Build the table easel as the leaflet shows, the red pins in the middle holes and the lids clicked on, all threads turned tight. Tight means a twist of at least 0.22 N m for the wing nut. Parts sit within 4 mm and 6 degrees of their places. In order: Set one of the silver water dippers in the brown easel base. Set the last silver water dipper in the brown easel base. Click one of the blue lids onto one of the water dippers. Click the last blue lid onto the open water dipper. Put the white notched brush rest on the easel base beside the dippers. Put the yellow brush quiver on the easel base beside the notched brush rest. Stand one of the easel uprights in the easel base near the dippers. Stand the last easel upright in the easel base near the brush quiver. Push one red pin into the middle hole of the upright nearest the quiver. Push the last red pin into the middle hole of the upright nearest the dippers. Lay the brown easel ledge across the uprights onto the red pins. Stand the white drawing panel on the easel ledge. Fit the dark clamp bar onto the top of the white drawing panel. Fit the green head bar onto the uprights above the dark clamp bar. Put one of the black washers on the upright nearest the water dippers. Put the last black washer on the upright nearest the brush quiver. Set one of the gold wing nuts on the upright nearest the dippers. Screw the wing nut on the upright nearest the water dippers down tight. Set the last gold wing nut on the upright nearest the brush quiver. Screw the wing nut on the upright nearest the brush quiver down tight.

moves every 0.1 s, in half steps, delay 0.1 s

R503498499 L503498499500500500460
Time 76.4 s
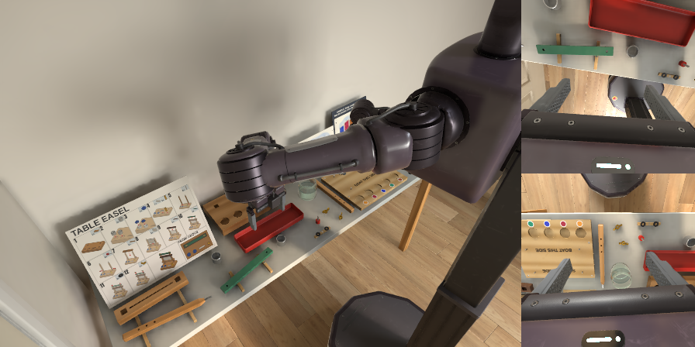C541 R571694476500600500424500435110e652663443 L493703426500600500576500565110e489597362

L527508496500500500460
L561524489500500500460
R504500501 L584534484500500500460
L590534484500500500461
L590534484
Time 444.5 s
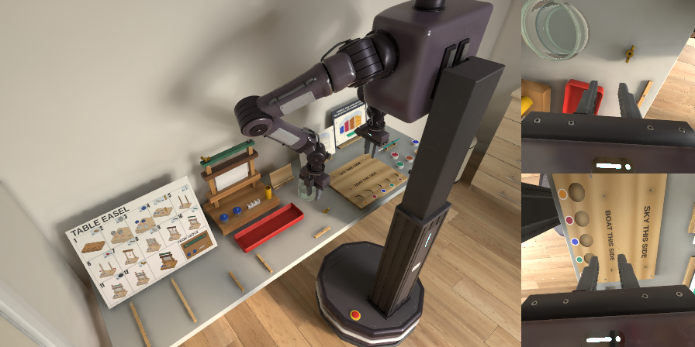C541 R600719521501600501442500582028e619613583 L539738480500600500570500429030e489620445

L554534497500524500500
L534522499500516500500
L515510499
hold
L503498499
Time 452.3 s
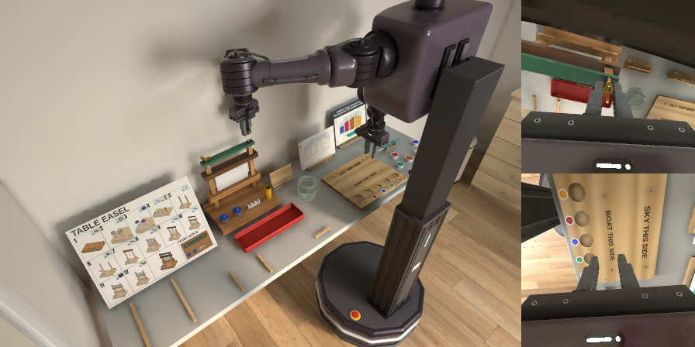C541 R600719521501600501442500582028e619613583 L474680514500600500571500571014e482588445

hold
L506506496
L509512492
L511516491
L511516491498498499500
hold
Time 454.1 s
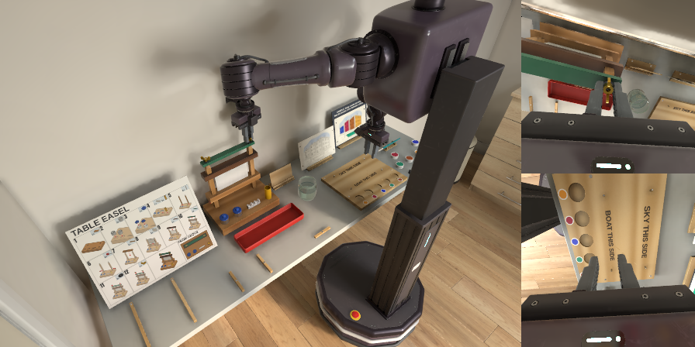C541 R600719521501600501442500582028e619613583 L475686513499600500570501571014e482590444

L504500499500544500500
L504500499500588500500
L503500499500604500500e497490508
L503500499498604499500
L504500499498604499500
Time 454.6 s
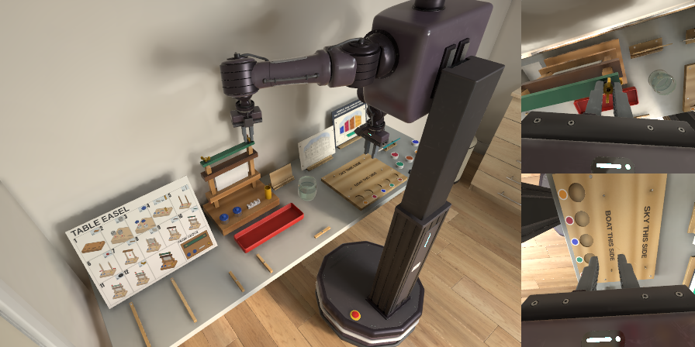C541 R600719521501600501442500582028e619613583 L475686513500600500599500517014e482589444

L504500499500604500500
L504500499500604500500e499486508
L504500499500596500532
L504500499500560500500
hold
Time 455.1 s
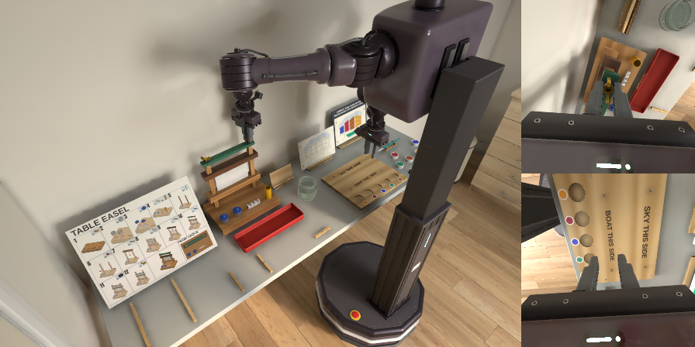C541 R600719521501600501442500582028e619613583 L475686513500600500573500432014e482586446

hold
L504498499499500502500
hold
L503496499500498500500
L500494500500484500500
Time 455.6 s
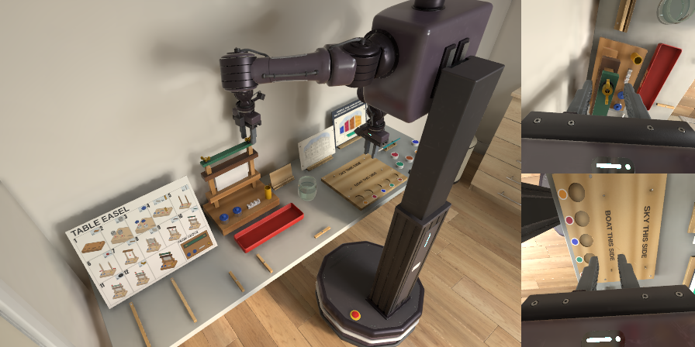C541 R600719521501600501442500582028e619613583 L476687513500600500571500429046e482586446

L499490502500464500500
L502492501500438500500
L503496499500418500500
L503498499502408501500
Re498498499 L503498499502406501500e499504504
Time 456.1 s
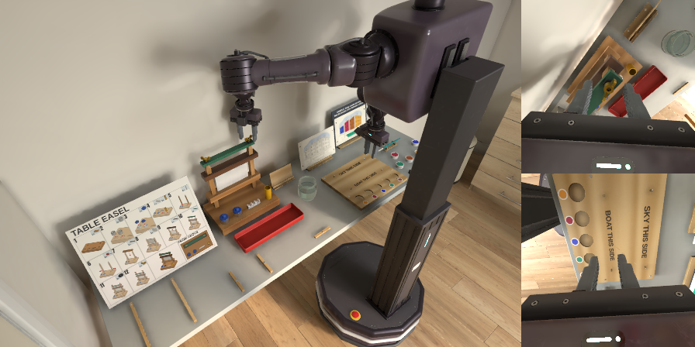C541 R600719521501600501442500582028e619613583 L475685513500600500597500474046e482587445

L504498499500406500500
L504498501500408500500
L503498499500408500500
L503498499500412500500
L503498499500446500500
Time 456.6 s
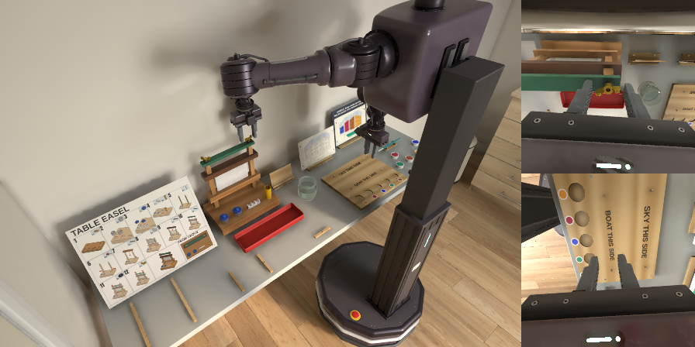C541 R600719521501600501442500582028e619612583 L475685513500600500581501559046e482590445

L504498499502482501500
hold
L504498499500500500460
L503498499500502500460
L503498499500502500460
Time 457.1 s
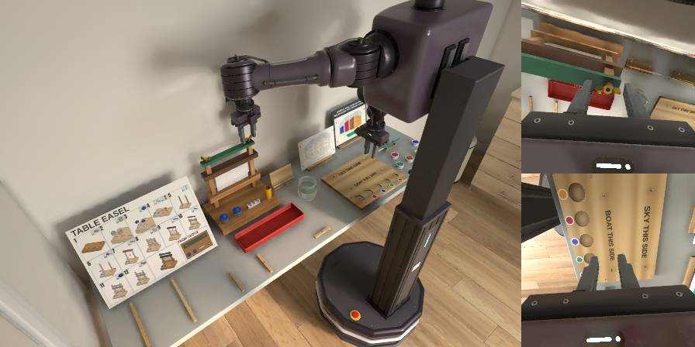C541 R600719521501600501442500582028e619612583 L475685513500600500570500571040e482590444

L504498499500500500460
hold
hold
L503498499500508500500e496492511
L503498499500544500500
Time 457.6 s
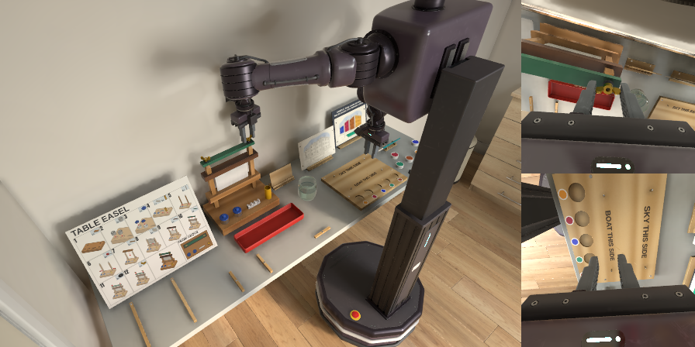C541 R600719521501600501442500582028e619613583 L475685513500600500572500569035e482590444

L503498499500582500500
L503498499497598501500
L503498499497602501500
L503498499499602502500e499488508
L503498499499602502500
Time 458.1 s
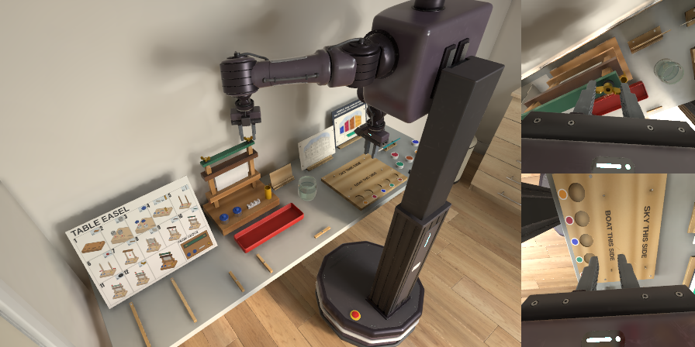C541 R600719521501600501442500582028e619613583 L475686513500600500600500497035e482589445

L503498499499602502500
L503498499499596502511
L502498501499560502500
hold
hold
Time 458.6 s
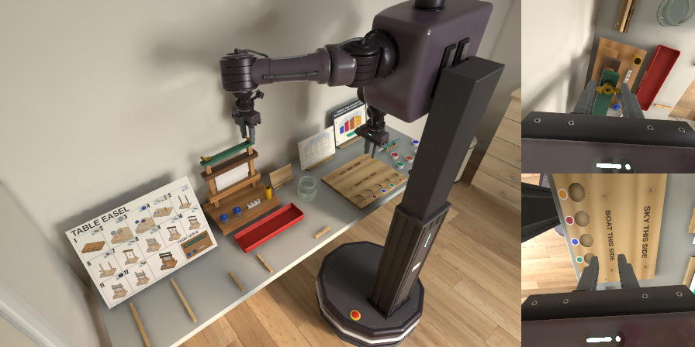C541 R600719521501600501442500582028e619612583 L475686513500600500571500430042e482587446

L503498499500500500500
hold
L503498499500498500500
L504498499499484502500
L504498499499466502500
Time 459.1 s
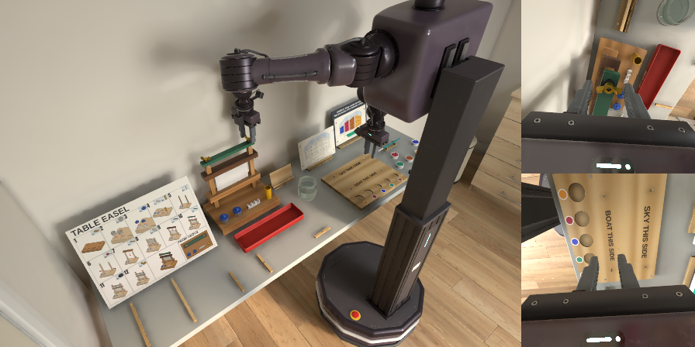C541 R600719521501600501442500582028e619612583 L475686513500600500573500431046e482587446

Re500500500 L504498499502446501500e501500504
L503498499502432501500
L503498499500426500500
L503498499500424500500
L503498499500424500500
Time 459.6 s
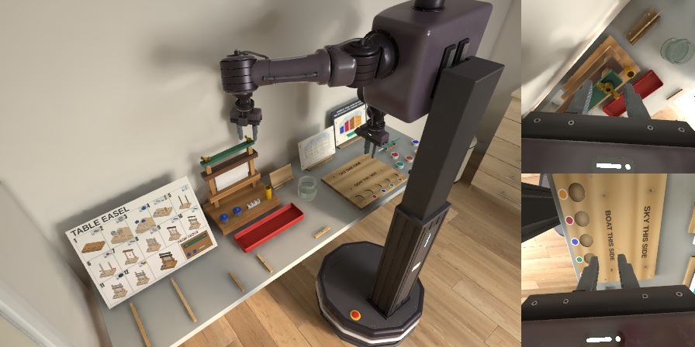C541 R600719521501600501442500582028e619612583 L475686513499600500600501490046e482588445

L503498499500426500460
L504498499502440501460e499500502
L504498499502456501460
L502498501500476500500
L503498499500500500500
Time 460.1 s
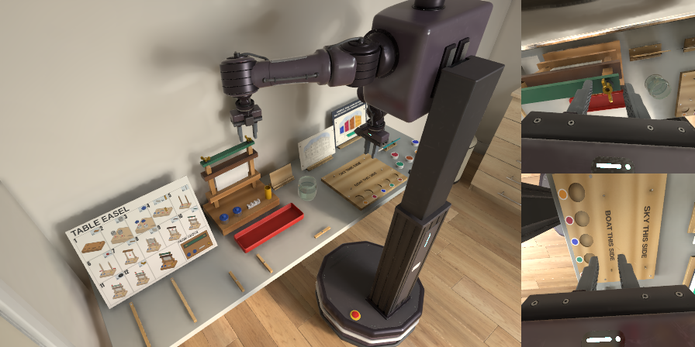C541 R600719521501600501442500582028e619612583 L475686513499600500593501538043e482589445

L503498499500542500464
L503498499500582500500
L504498499500600500500
L504498499499604502500e501486511
L503498499499604502500
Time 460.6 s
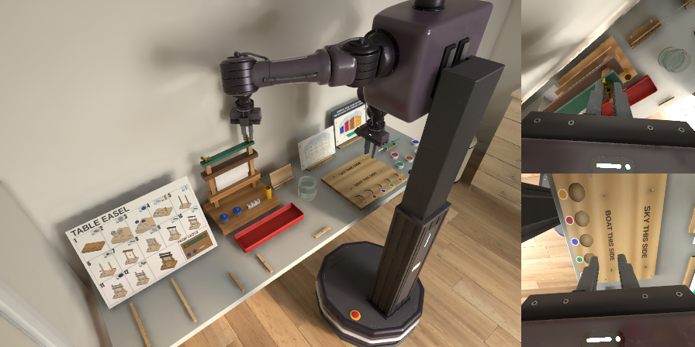C541 R600719521501600501442500582028e619612583 L475686513500600500595500468013e482587445

L503498499497602501500
L503498499497602501500
L503498499500596500533
L503498499500558500500
L503498499499520502500
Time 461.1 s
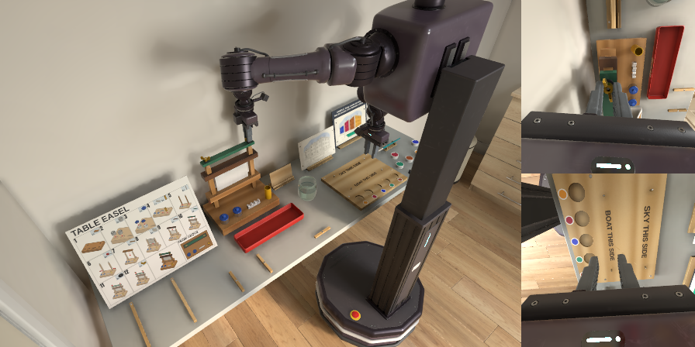C541 R600719521501600501442500582028e619612583 L475686513500600500540500408018e482586446

hold
hold
hold
L504498499500496500500
L504498499500484500500
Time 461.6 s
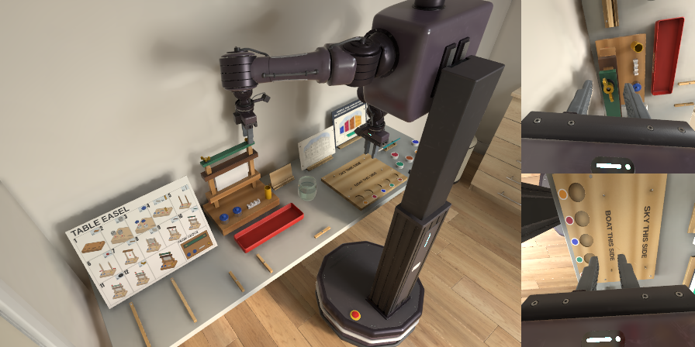C541 R600719521501600501442500582028e619612583 L475686513499600500539500408046e482586446

L503498499500466500500e500496506
L503498499500438500500
L502496501502416501500
L503498499502408501500
L504498499500406500500
